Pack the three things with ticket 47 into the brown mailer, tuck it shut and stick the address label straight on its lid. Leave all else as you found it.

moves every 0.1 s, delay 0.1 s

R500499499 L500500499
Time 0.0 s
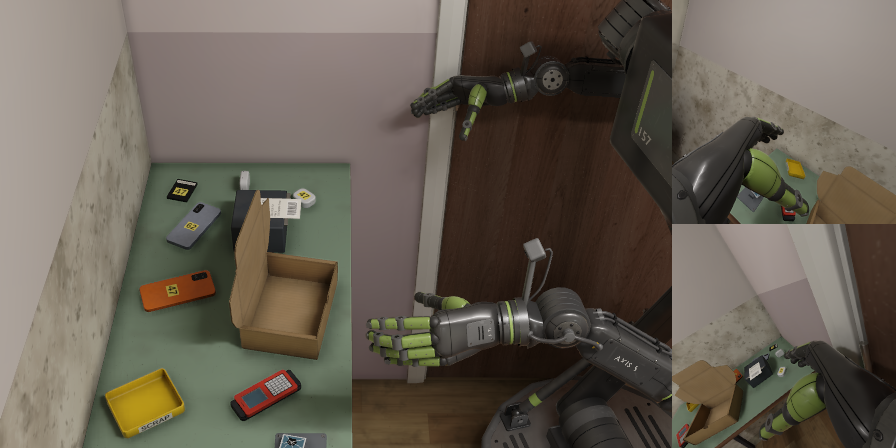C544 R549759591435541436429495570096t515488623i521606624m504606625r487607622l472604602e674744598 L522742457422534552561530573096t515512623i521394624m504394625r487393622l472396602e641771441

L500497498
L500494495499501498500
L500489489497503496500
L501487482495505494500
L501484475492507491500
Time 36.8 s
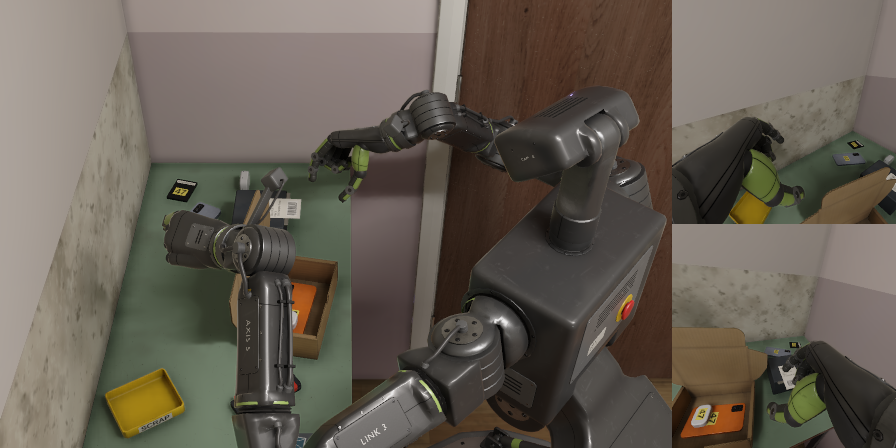C544 R496760552456584468423483561033t515513624i515580625m506543574r490540566l478539559e581775591 L449737489491579560595526481049t515497624i515410625m506457574r490460566l479461560e483748391

R499461538505516495500
R502462532505517494500
R503463528505518494500e492453503
R504463527505518494500e500443504 Le500500499
R504465524504517495500e506442503
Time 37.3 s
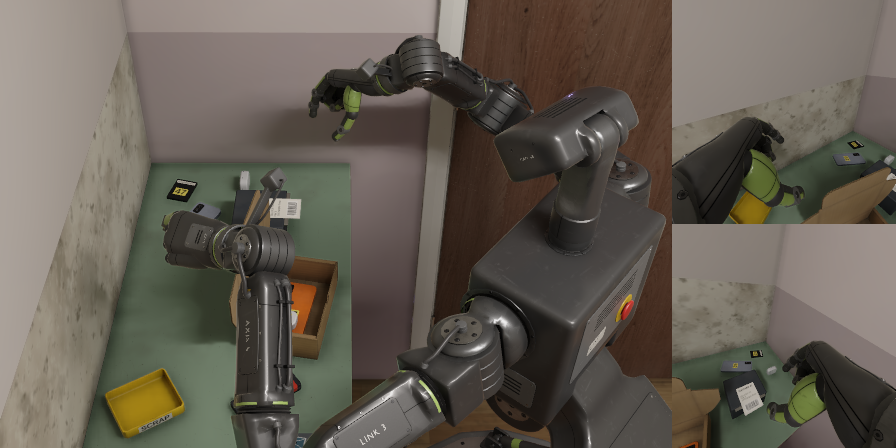C544 R496741571458590488443483580033t515513624i515580625m506543574r490540566l478539559e576755593 L449737489491579560595526481049t515497624i515410625m506457574r490460566l479461560e483748391

R504470521503514496500e506450499
R504477516502510497500e505463497
R503484510502507498500e502475496
R502491505e501485497
R501496501e500495499
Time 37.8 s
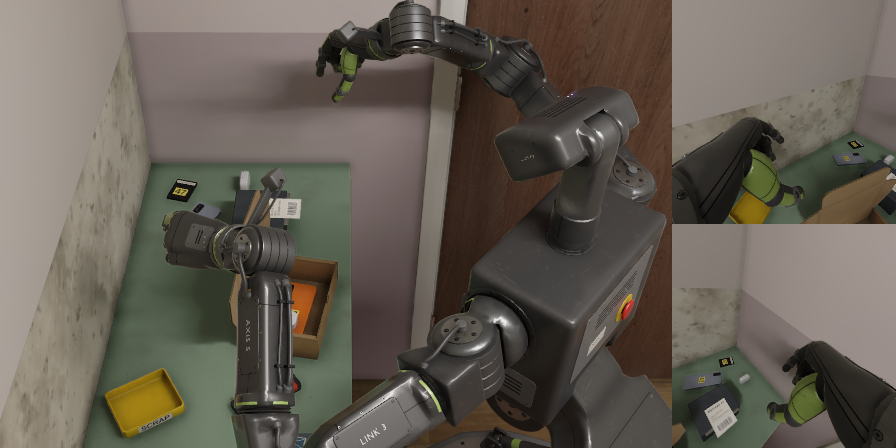C544 R498728580462593500459483590033t515513624i515580625m506543574r490540566l478539559e579732593 L449737489491579560595526481049t515497624i515410625m506457574r490460566l479461560e483748391

R501498500500500500500
hold
hold
B500500503
B501499512
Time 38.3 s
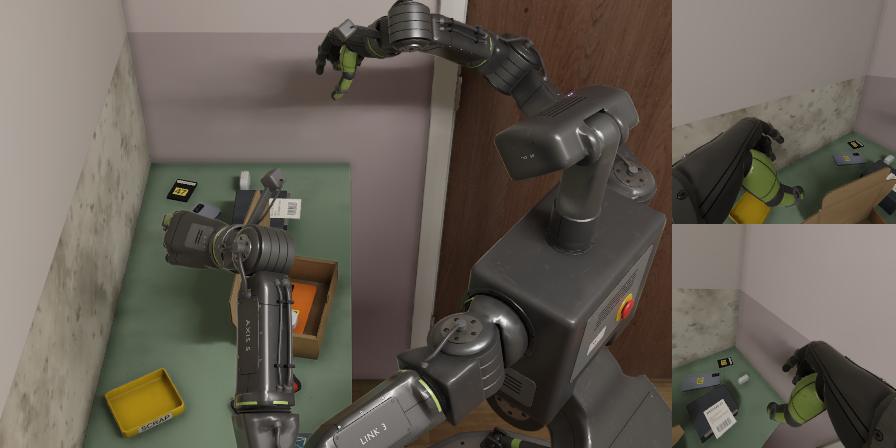C544 R498728580462593501459483590033t515513624i515580625m506543574r490540566l478539559e579730593 L449737489491579560595526481049t515497624i515410625m506457574r490460566l479461560e483747391

B501497525
B502496538
B502495548
B503494557
B503493565
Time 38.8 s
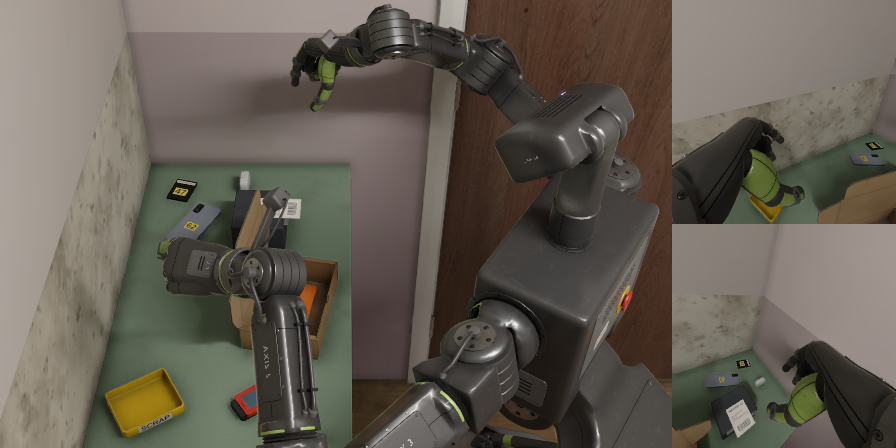C544 R486728570463593496448483584033t515513624i515580625m506543574r490540566l478539559e567730593 L449737473483579558596526493049t515497624i515410625m506457574r490460566l479461560e493747382

B504492571
B504492575
B504492577
B504492578
B504492575
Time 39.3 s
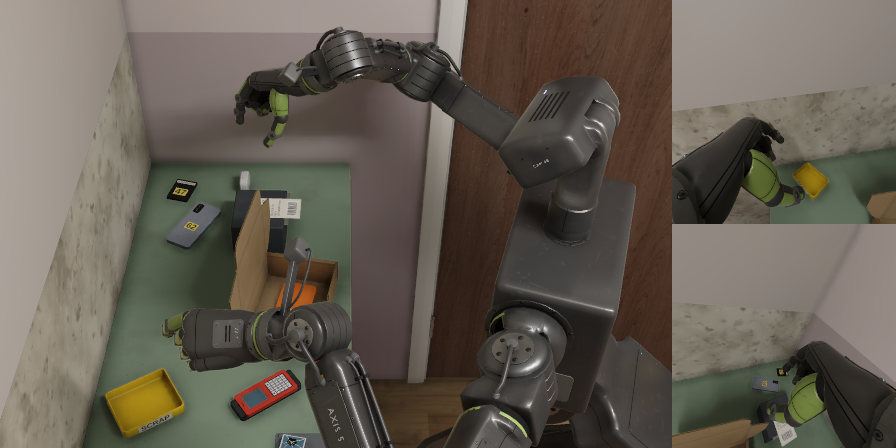C544 R465728543465593486427483567033t515513624i515580625m506543574r490540566l478539559e538730588 L456737440468579552595526519049t515497624i515410625m506457574r490460566l479461560e522747365

B503493570
B503493565
B503494557
B502495547
B501497536
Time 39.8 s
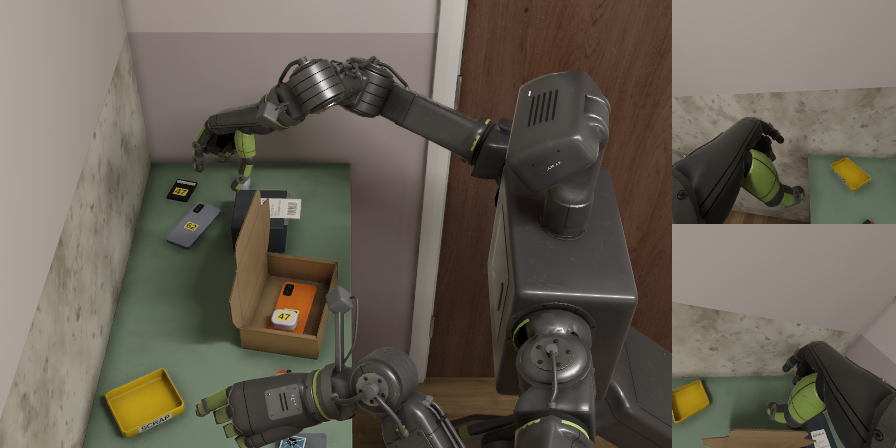C544 R454728515470593478413483547033t515513624i515580625m506543574r490540566l478539559e512730576 L469737413456579542587526542049t515497624i515410625m506457574r490460566l479461560e554747356

B501498524
B501499512
hold
hold
R501499502
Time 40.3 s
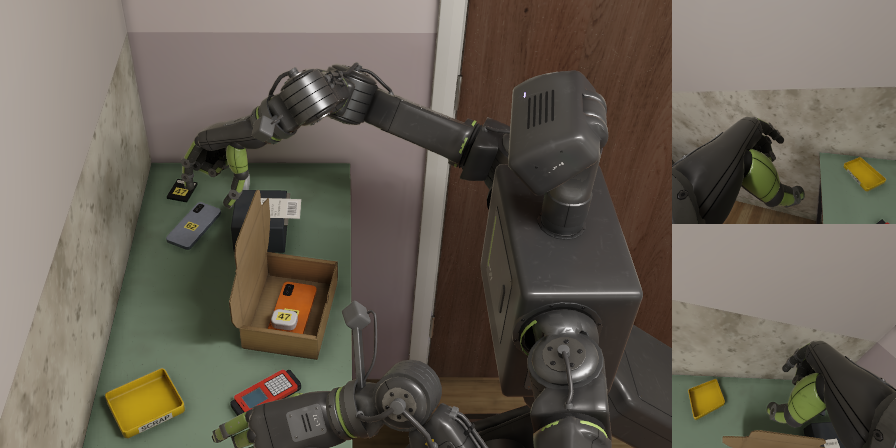C544 R452728508471593476411483542033t515513624i515580625m506543574r490540566l478539559e505730571 L474737407454579539584526547049t515497624i515410625m506457574r490460566l479461560e564747355

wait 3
Rt500498500i500502500
Rt500492501i500509501
Rt500483500i500518500
Rt500479499i500520499
Rt500482498i500516498
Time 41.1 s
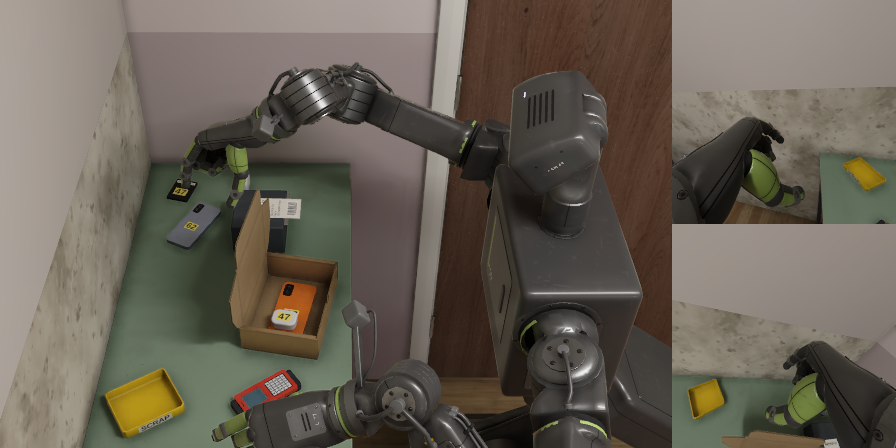C544 R452728508471593476411483542046t515505625i515590626m506543574r490540566l478539559e505730571 L474737407454579539584526547049t515497624i515410625m506457574r490460566l479461560e564747355

hold
hold
hold
hold
R499501505t500503501i500494502
R497504510501500499500t500512501i500482497e505498511
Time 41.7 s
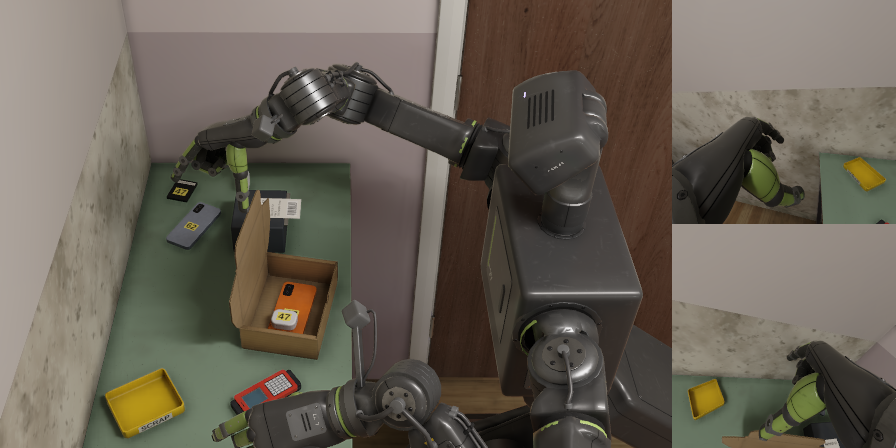C544 R452728508471593476411483542072t515488623i515605623m506543574r490540566l478539559e505730571 L474737407454579539584526547049t515497624i515410625m506457574r490460566l479461560e564747355

R494510519502500499500t500511501i500483497e508497517
R490515527502500498500t500512500i500487492e508506521
R487522534503499497500t500509496i501490485e508514523
R484526540504499497500t500511489i500496492e510516525
R483529542504499498500t501512483i501497492
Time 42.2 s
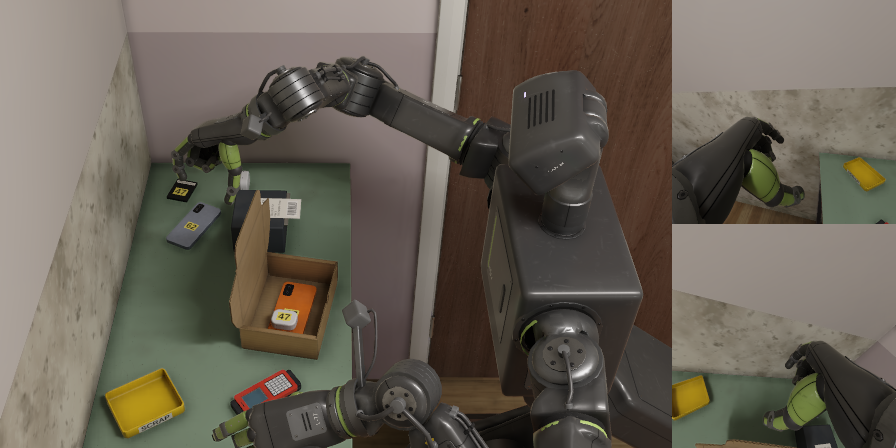C544 R447735519474594479410484540044t515503624i515582616m506543574r490540566l478539559e509733580 L474737407454579539584526547049t515497624i515410625m506457574r490460566l479461560e564747355

R483529542504499498500t501509493i500498499
R483530542504499497500t499504502i501492495m500500498r500500498l500501499
R483529542504499497500t499500498i500499498m499500500r500499500l501500500
R483530542505499497500t499501497i500499500m499500500r501500500
R483530542505499497500t500500493i499503500m500500501r500500501
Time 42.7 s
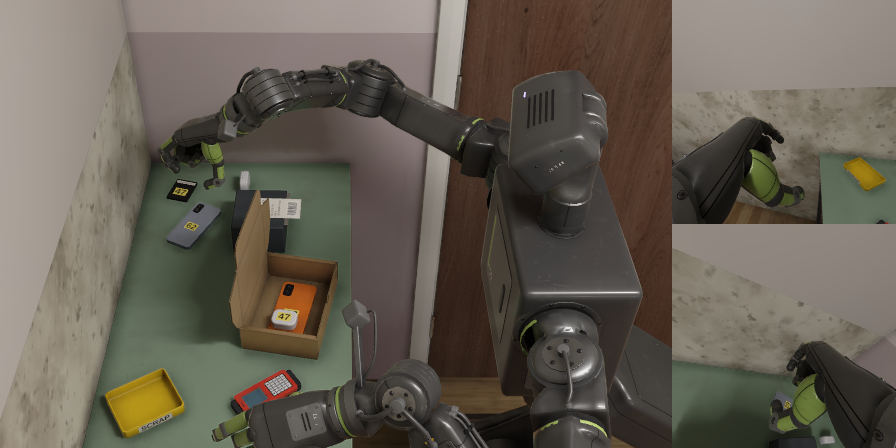C544 R438751542480597486408486537029t516515614i516575607m506543573r490540565l478539559e515742592 L474737407454579539584526547049t515497624i515410625m506457574r490460566l479461560e564747355

R483530542505499497500i500502500
R484530542506499496500
R486530542509498495500
R487531541511497495500
R488532541512497494500
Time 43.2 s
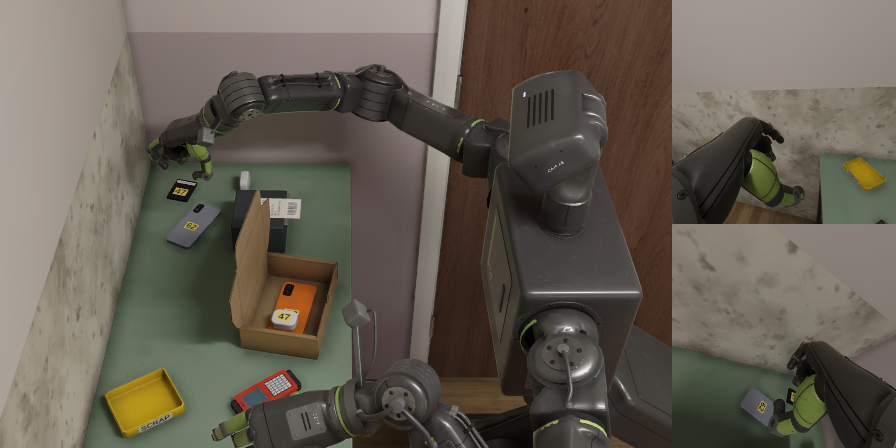C544 R429768565488599497406490533030t516516607i516578608m506543574r490540566l479539559e519749597 L474737407454579539584526547049t515497624i515410625m506457574r490460566l479461560e564747355

R490533540512498493500
R490532540512498493500
R490532540512499493500
R491535538510500493500
R492536534509500494500
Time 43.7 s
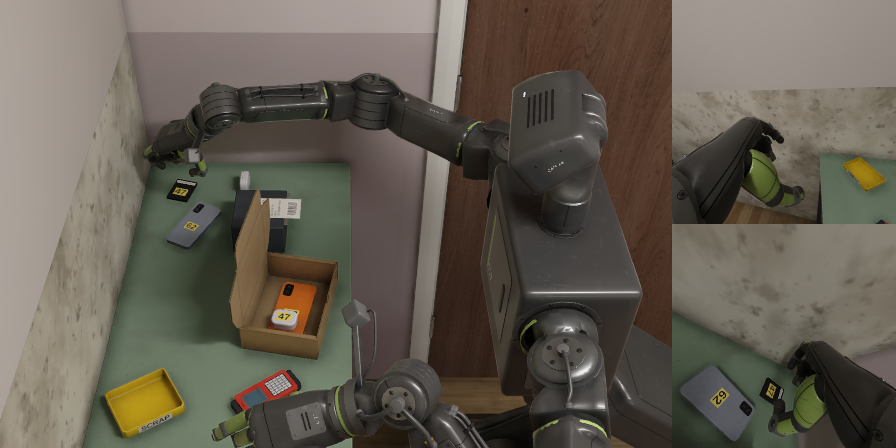C544 R423786588502598519404496528031t516515607i516579608m506543574r490540566l479539559e518753595 L474737407454580539584526547049t515497624i515410625m506457574r490460566l479461560e564747355

R494535526507500496500
R496531516505500497500
R498523508e498504495
R500514503e500502499
hold
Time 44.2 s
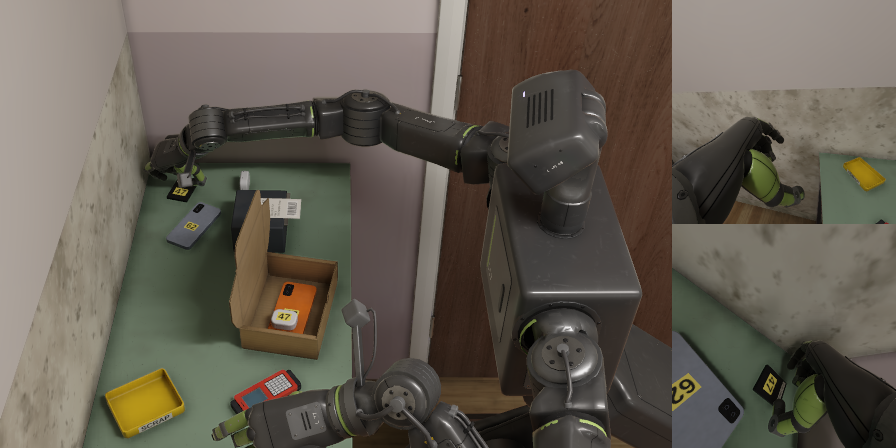C544 R420804600510595529404502528031t516515607i516579608m506543574r490540566l479539559e514758590 L474737407454580539584526547049t515497624i515410625m506457574r490460566l479461560e564747355

R501501500
hold
hold
R501499500
R502501500
R503503500
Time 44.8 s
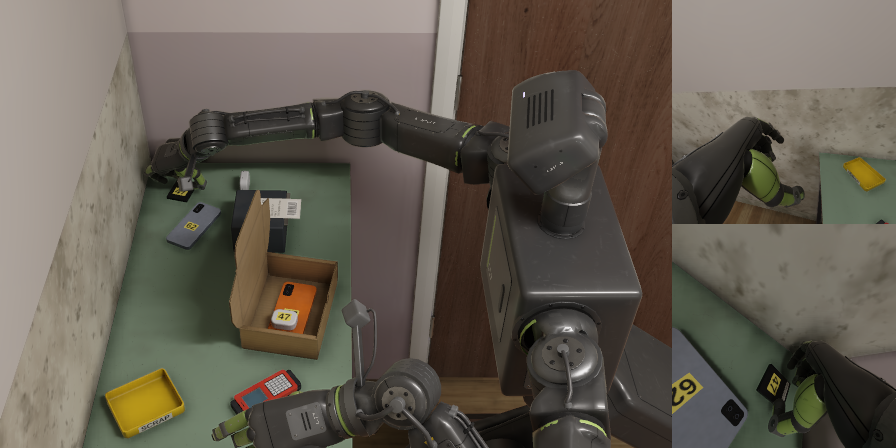C544 R420805600510595529404501528031t516515607i516579608m506543574r490540566l479539559e514758590 L474737407454579539584526547049t515497624i515410625m506457574r490460566l479461560e564748355

R502504500
R502505500
R501505500
R501505500
R501504500500499500500
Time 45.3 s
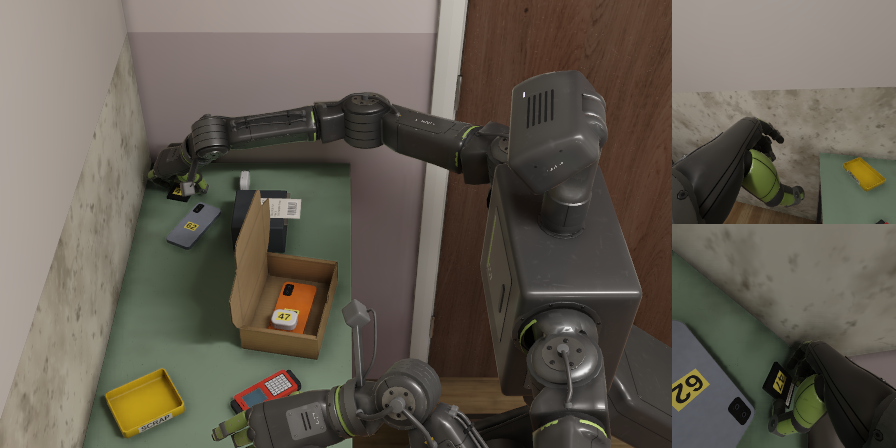C544 R421808600510595529404501528031t516515607i516579608m506543574r490540566l479539559e515759591 L474737407454579539584526547049t515497624i515410625m506457574r490460566l479461560e564748355

R501502500
R501499500500500500500
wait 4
Ri500499500
Rt501503499i501495500
R501500501t501505499
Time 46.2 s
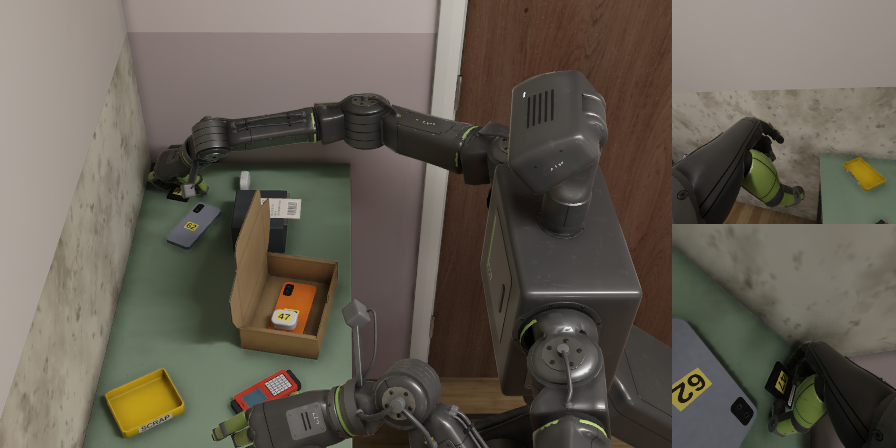C544 R421809600509595530404501528030t516516607i516578607m506543574r490540566l479539559e515760591 L474737407454579539584526547049t515497624i515410625m506457574r490460566l479461560e564748355

R501502501i501495500
Rt500503500i500495500
Ri500497500m500500499r500500499
Rt500503499i500497499m500500498r500500498l500501498
Rt501504499i501496499m500500497r500500497l500500498
Rm500500497l500500498
Rr500501498l500500498
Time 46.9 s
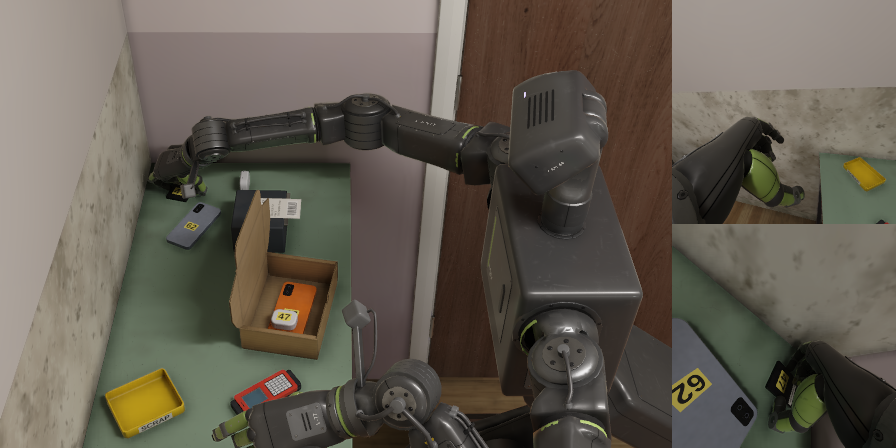C544 R421809600509595530404501528025t516519606i516574607m506544572r490540564l479539558e515760591 L474737407454579539584526547049t515497624i515410625m506457574r490460566l479461560e564748355

hold
hold
R501497500
R502491498
R504479492499499500500
R507469486499497500500t499505499i500495499m500500498r500500499
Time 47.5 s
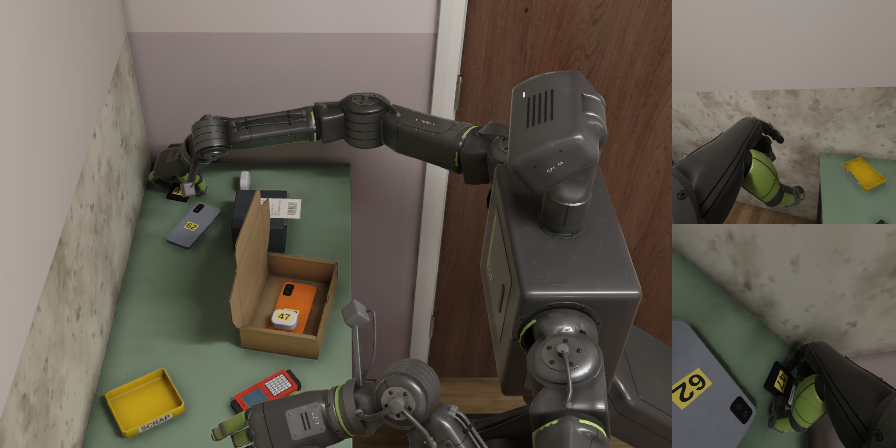C544 R421807599510595529404501527025t517519606i517574607m506544570r490541562l479539556e515760591 L474737407454580539584526547049t515497624i515410625m506457574r490460566l479461560e564748355

R511461478499496500500i500494499r500500498l500501499
R514459471499496500500t500506499i501493498m500500498l500501498
R515458467499495499500
R516459465499495499500t500508498i501492497m500501498r500501498
R517460464499495499500e499483500
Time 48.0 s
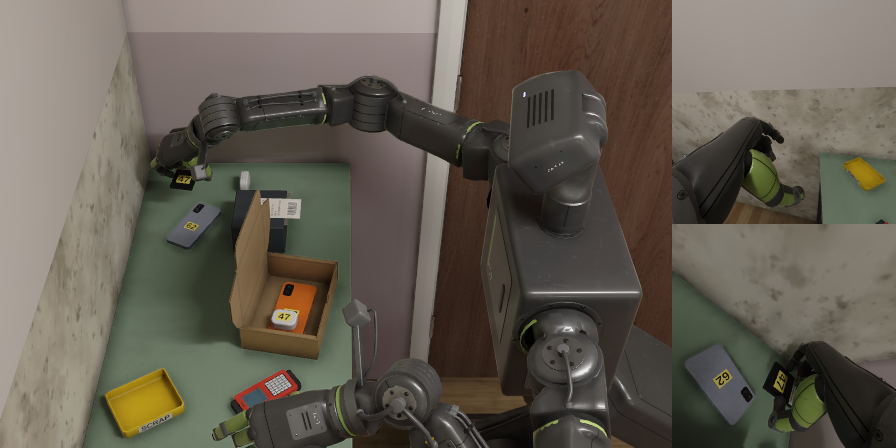C544 R427787585507596528402502519025t517519607i517574608m506544568r490541560l478540554e517753595 L474737407454579539584526547049t515497624i515410625m506457574r490460566l479461560e564748355

R517461463499495499500t500509498i501491497m500501498r500501498l500501499e496481496
R518461462498494499500t501510497i502490496m500500498l500501498
R518463462498494499500
R520464462499493499500i502489496m500500498r500501498
R521465461499492499500t500509497i501490497m500500498l500500499
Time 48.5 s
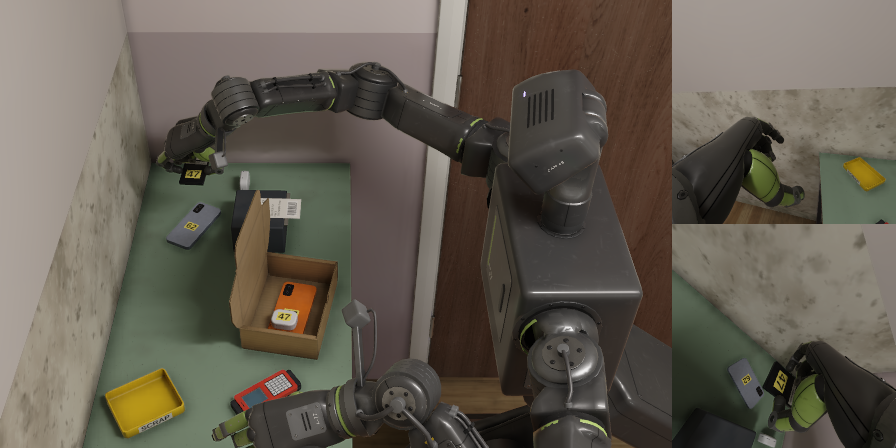C544 R436767565505596527400503509025t517519607i517574608m506544565r490542558l478541552e516745593 L474737407454579539584526547049t515497624i515410625m506457574r490460566l479461560e564747355

R523467462499492499500t499511497i501489496
R526469461499491499500t499509497i501490496r499500499l500500499
R529472461500490499500t499506498i501494498m500501499e497484492
R532476461500488499500t500507498i501492498
R536480462501486499500t500508498i502491497
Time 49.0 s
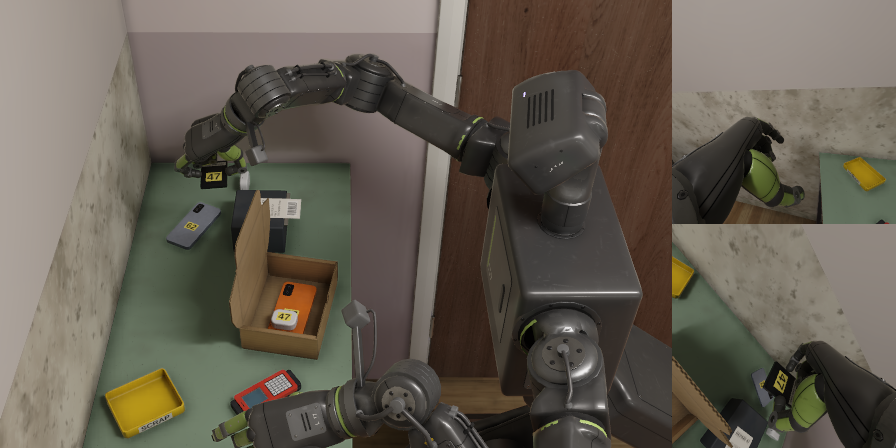C544 R450751543502596527400504491025t516519607i516574608m506545563r490543556l478541551e513737588 L474737407454580539584526547049t515497624i515410625m506457574r490460566l479461560e564747355

R539484464501485500500t500509497i502490496e502483497
R542490466501484500500t500510497i502489496e505482501
R545497468502482500500t500512497i501488496e506483502
R546505470502481500500e505489503
R544514474501482500500
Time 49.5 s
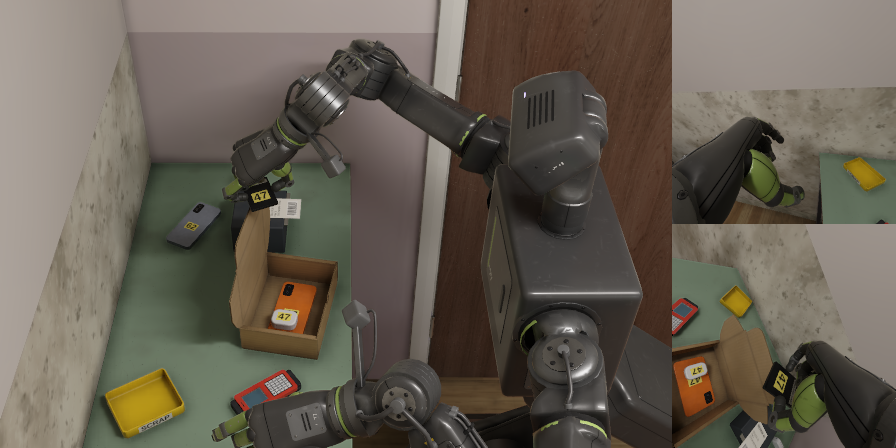C544 R471746523492595530408504462025t516519607i516574608m506545563r489543556l478541551e514728587 L474737407454579539584526547049t515497624i515410625m506457574r490460566l479461560e564748355

R537528481500484501500i502488495
R528540489500487501500
R514548501499492500500
R501551509498498500500t501510497i502490496
R495552514t500509497i501491497r500501499
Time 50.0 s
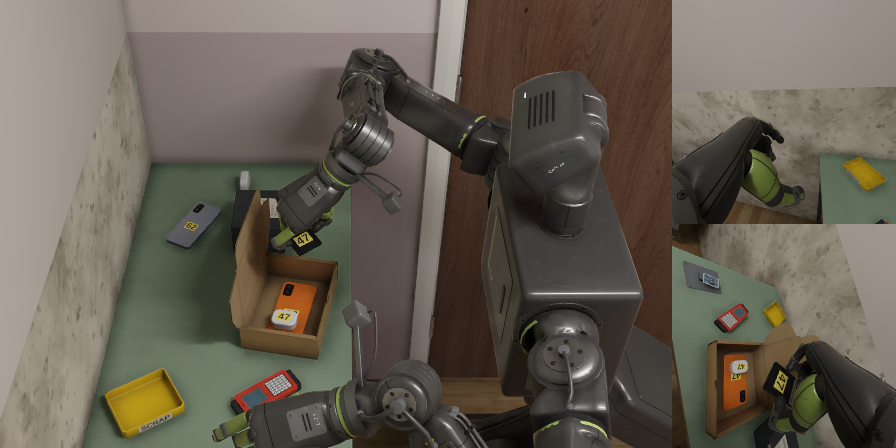C544 R485765517483594529419503442026t516519607i516574608m506545563r489543556l478541551e515735591 L474737407454579539584526547049t515497624i515410625m506457574r490460566l479461560e564748355

R493550515498501500500t500505498i501494498
R493544513498502500500
R495536510498501501500t500506498
R497524506t500505498
R499514504
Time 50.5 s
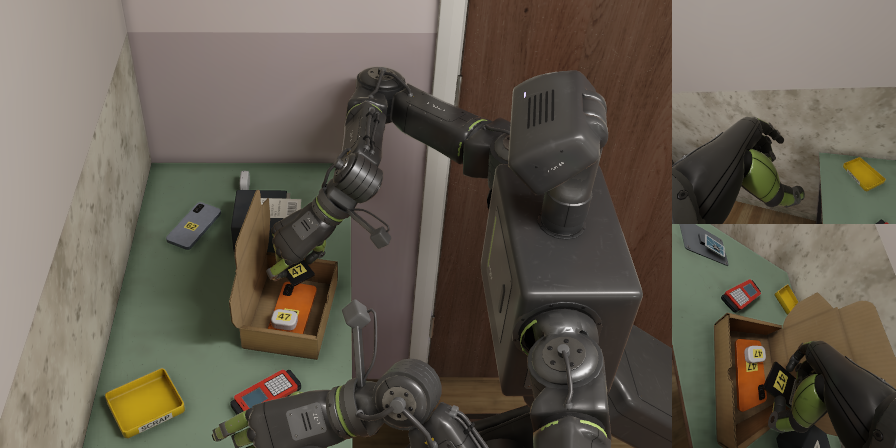C544 R481789523484595526417501444026t516519607i517574608m506546563r490543556l478541551e521751599 L474737407454579539584526547049t515497624i515410625m506457574r490460566l479461560e564748355

R500506502500501500500
hold
R500499500
hold
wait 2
R500503501
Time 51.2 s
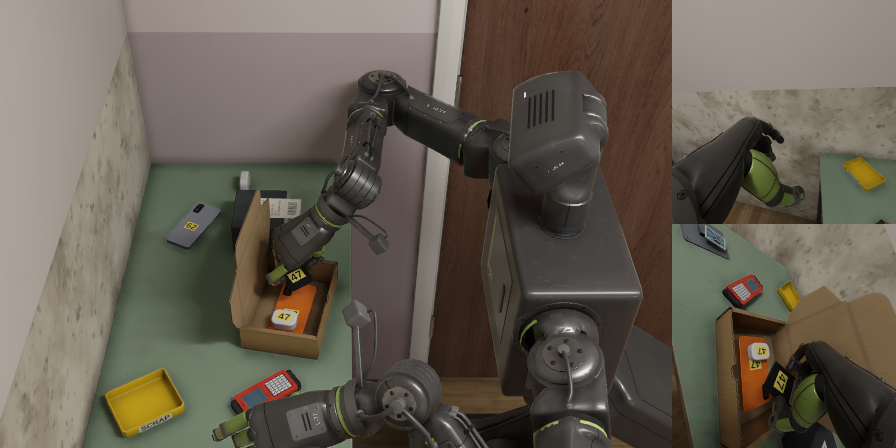C544 R481792524484595526417501444026t516519607i517574608m506545563r490543556l478541551e522753600 L474737407454579539584526547049t515497624i515410625m506457574r490460566l479461560e564748355

R500508500
R501516500
R501523500
R501525501
R501522501
